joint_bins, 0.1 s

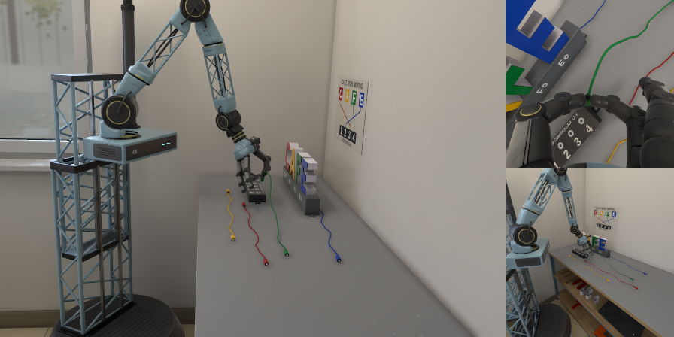R joints -33 30 3 137 44 -25 105, 572 274 132, 57 7 -82, -34 -89 -31, 6, tips 0 -18 158, 30 94 176, 0 11 161, -30 94 177. Torso joints 630. Base. Camera 1334 -1477 630, -41 88 -24, 90 43 4

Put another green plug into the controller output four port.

119 131 131 127 148 114 112 0 128 128 128 128 128 128 128 128 128 128 128 128 128 128 128 128
